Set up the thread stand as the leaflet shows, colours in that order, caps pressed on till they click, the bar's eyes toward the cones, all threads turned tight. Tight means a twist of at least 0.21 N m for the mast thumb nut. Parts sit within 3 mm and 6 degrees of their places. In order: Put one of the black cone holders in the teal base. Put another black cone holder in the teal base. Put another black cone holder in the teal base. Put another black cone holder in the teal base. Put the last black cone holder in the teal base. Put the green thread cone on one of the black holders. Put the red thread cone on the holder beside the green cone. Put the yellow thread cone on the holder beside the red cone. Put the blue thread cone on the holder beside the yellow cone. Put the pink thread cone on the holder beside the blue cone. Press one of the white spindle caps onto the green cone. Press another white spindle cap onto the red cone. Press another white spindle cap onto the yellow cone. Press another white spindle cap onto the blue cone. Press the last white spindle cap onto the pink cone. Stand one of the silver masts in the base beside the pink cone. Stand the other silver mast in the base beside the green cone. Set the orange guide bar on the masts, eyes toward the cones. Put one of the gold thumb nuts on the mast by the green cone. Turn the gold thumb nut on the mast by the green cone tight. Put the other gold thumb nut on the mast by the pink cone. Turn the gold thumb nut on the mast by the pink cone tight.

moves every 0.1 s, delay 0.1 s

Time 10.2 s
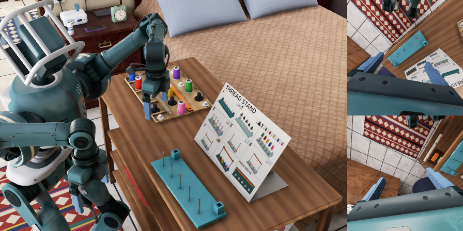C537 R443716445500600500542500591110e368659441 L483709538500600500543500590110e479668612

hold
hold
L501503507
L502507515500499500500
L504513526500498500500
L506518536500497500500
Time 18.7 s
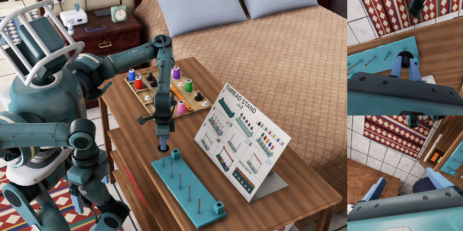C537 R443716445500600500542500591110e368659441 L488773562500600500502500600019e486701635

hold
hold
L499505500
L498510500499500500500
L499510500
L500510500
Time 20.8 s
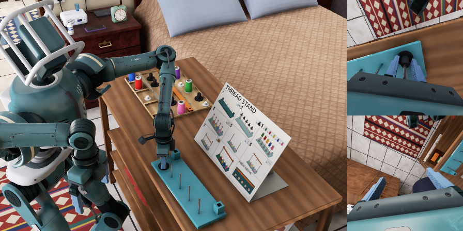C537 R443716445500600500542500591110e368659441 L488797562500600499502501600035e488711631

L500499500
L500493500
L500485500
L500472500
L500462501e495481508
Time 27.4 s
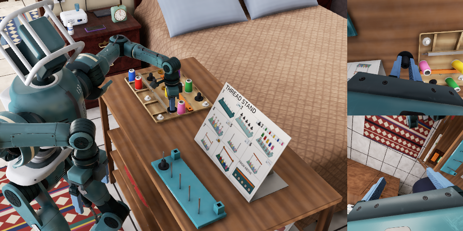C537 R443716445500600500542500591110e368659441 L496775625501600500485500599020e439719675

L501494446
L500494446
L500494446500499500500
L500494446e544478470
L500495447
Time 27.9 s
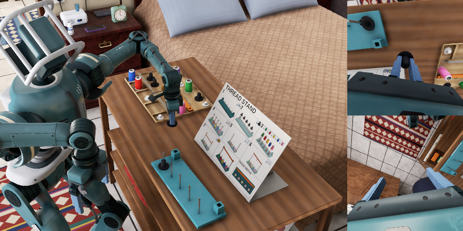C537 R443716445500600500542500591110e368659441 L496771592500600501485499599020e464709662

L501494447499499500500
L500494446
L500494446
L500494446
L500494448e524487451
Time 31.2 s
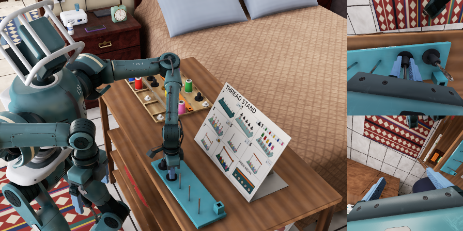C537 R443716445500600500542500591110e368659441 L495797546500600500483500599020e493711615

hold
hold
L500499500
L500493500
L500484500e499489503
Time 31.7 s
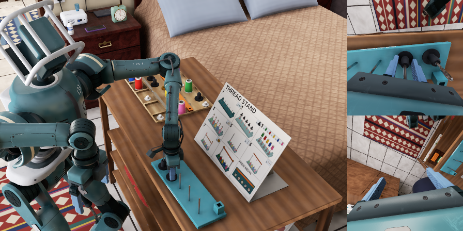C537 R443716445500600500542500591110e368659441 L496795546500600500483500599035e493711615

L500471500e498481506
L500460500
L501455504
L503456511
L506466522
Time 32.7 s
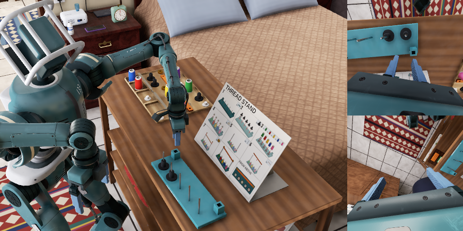C537 R443716445500600500542500591110e368659441 L502770572500600499484501599035e481701644

L513505552
L512505551
L512506551
L512505552501501500500
L512505552
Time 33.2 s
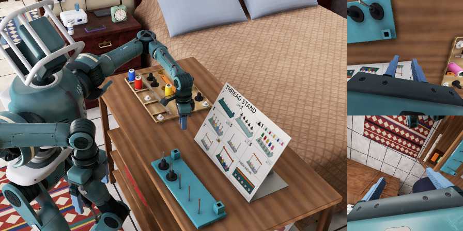C537 R443716445500600500542500591110e368659441 L509774604500600499485501599035e465709662

L512505551
L513505551
L513505551
L512505551
L512504551
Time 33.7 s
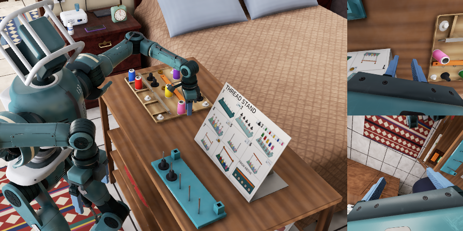C537 R443716445500600500542500591110e368659441 L516776629500600499485501599035e452714670

L512505551501501500500
L513505551
L513505551
L512505551
L512505551
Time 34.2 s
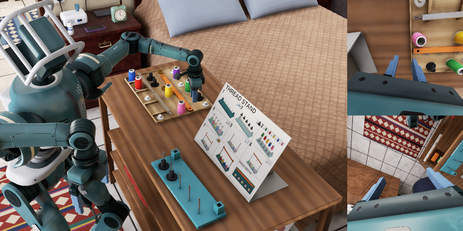C537 R443716445500600500542500591110e368659441 L523779658500600500486500599035e449715672

L513504551
L513504550500501500500
L512505548
L510506539
L507507528
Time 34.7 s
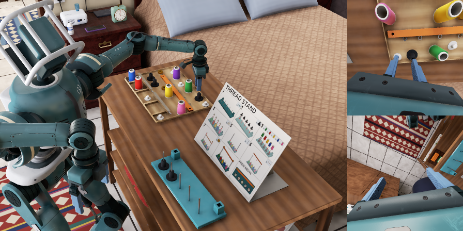C537 R443716445500600500542500591110e368659441 L529782684500600499486501599035e457713667

L505510516
L502512507501500500500
L501509502
hold
L500500500
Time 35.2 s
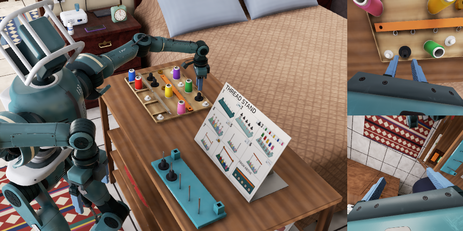C537 R443716445500600500542500591110e368659441 L530786689500600500487500599035e461714665

hold
hold
hold
L501509500
L501518500500500499500
L501526500
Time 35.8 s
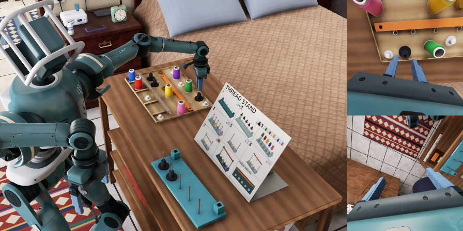C537 R443716445500600500542500591110e368659441 L531789689500600500486500599035e462715664

L500528500
L500523500
L500515500
L500507500
L500502500
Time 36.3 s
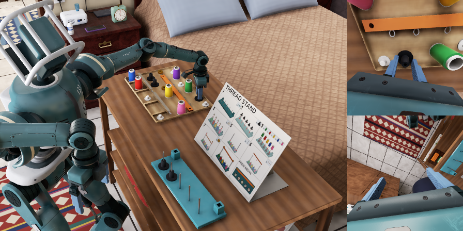C537 R443716445500600500542500591110e368659441 L531800689501600500486500599035e466718661

hold
L500500500500501500465
hold
hold
hold
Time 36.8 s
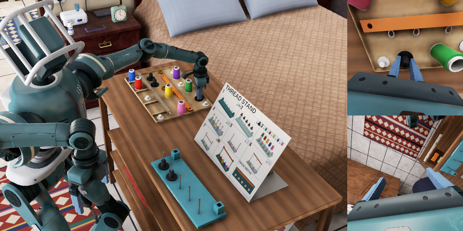C537 R443716445500600500542500591110e368659441 L531801689501600500487500599020e466718661

hold
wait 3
L500492500
L500482499
L500470497
L499462492
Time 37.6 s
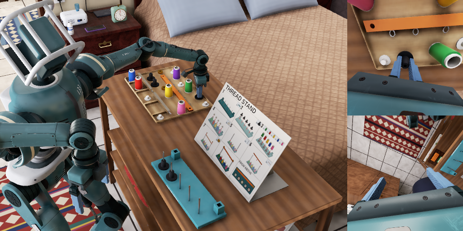C537 R443716445500600500542500591110e368659441 L531795689501600500487500599019e463716664

L496463480499499500500
L494470468
L493481457
L492490449
L491495446
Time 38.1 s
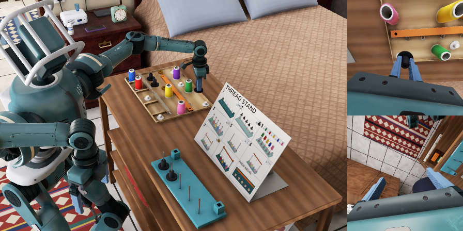C537 R443716445500600500542500591110e368659441 L527779669501600500486500599019e452714670

L491496445500499501500
L491496446
L491496446
L491496446
L491495446
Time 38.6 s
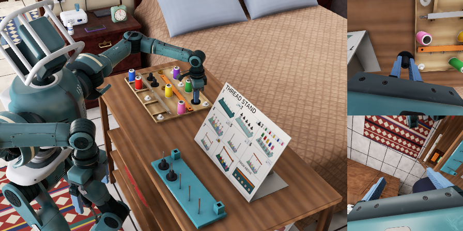C537 R443716445500600500542500591110e368659441 L522776639500600500486500599019e453713670

L491495446
L492496446499499500500
Re500500500 L492496446e521493486
L491495446
L492493446
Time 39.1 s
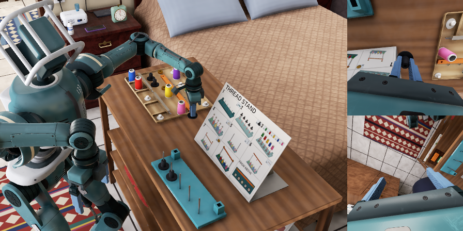C537 R443716445500600500542500591110e368659441 L517773609501600500485500599019e464711663

L490496446500499501500
L491496446
L491495446
L491495446e526492468
L491495446e525489464
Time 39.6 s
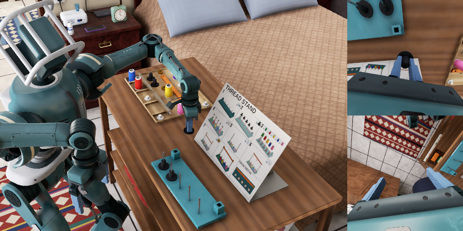C537 R443716445500600500542500591110e368659441 L512771582500600500484500599019e479707647

L492495447
L492495447500499500500
L491495446
L491495446
L491495448
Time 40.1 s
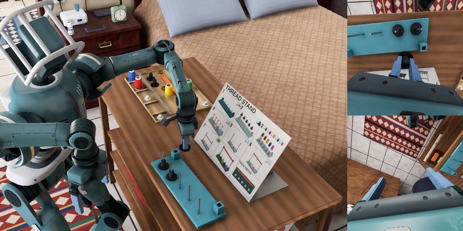C537 R443716445500600500542500591110e368659441 L507768553499600501483499599019e491704622

L492496451499499500500e509496454
L494502461e505496464
L495507472
L497513485
L499515494
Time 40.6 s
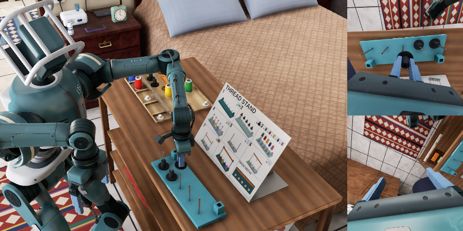C537 R443716445500600500542500591110e368659441 L504769531499600500482500598019e494704605

L500509499
hold
hold
L501500500
hold
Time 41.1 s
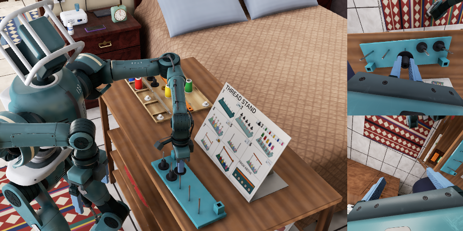C537 R443716445500600500542500591110e368659441 L504773530499600500482500598019e494705604

hold
hold
L500505501
L500511501500500499500
L500514501
L500515500
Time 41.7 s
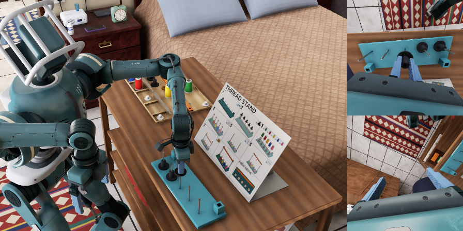C537 R443716445500600500542500591110e368659441 L504776531500600500482500598019e494707604

L500523500
L500531500
L500534500
L500533500e500514494
L500525500
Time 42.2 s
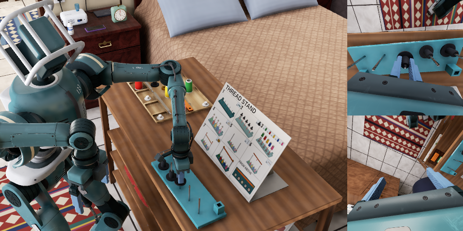C537 R443716445500600500542500591110e368659441 L504793531500600500482500598019e494715602

L500515500
L500507501
hold
L500500500
hold
L500500500500500500516
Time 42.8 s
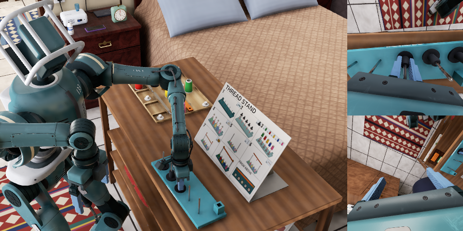C537 R443716445500600500542500591110e368659441 L504797531500600500482500598019e494717601

hold
hold
hold
L500499500
L500493500
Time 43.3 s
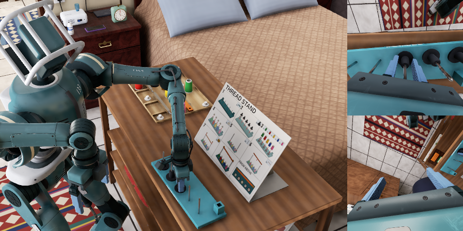C537 R443716445500600500542500591110e368659441 L504797531500600500482500598035e494717602

L500484500
L500471500
L500460500
L500454504e499476510
L498456510e498475513
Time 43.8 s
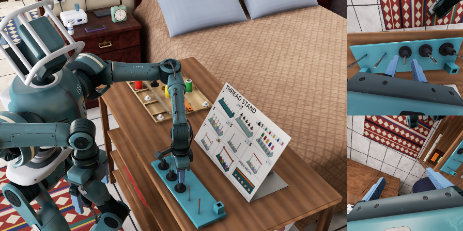C537 R443716445500600500542500591110e368659441 L504779531500600500482500598035e494709605

L497466522
L495479534500499500500
L493492544
L492500550501499501500
L491504552501499501500
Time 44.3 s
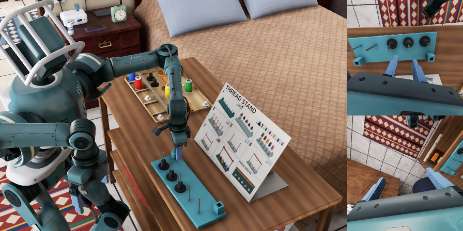C537 R443716445500600500542500591110e368659441 L501769551500600500481500598035e490704625

L491504552500498500500
L492504552e475504548
L492504552501499500500e471505547
L491503552501499501500e467506544
L491503552501499501500
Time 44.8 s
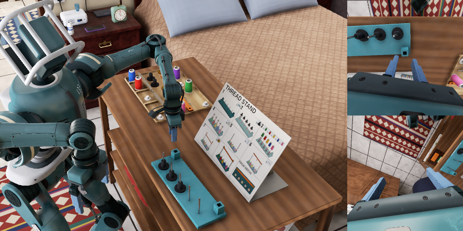C537 R443716445500600500542500591110e368659441 L496771580500600500478500598035e475707652

L492504552500499500500
L492504553500498500500
L491504553
L492504552501499500500
L492503552501499500500
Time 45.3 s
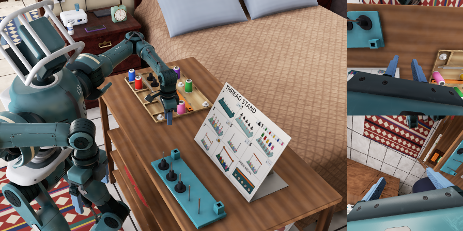C537 R443716445500600500542500591110e368659441 L491774612501600499476501597035e448715672

L491503552501498501500
L491504552
L491504552500499500500e455512507
L492504552500499500500e456512505
L492504552501499500500e462509502
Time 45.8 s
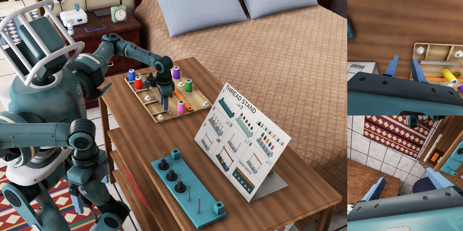C537 R443716445500600500542500591110e368659441 L487776638500600499474501596035e422721678

L491504553501498500500
L491503552
L492503552
L492504552501499500500e481501498
L491504552e486502498
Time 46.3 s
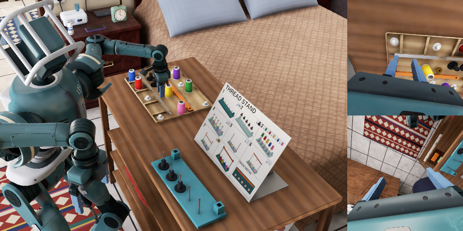C537 R443716445500600500542500591110e368659441 L482778667500600500471500596035e407722677

L491503552500498500500e489502498
L492503552e495501499
L492504552501499500500e500500500
L492504551501499500500e501500500
L492503551501499500500e506499501
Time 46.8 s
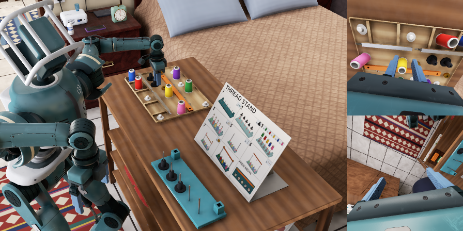C537 R443716445500600500542500591110e368659441 L477780696500600499469501595035e404723677

L492503551501499500500e510497502
L492504549500499500500e514499502
L494505539500499500500
L497507528501499500500
L499510516
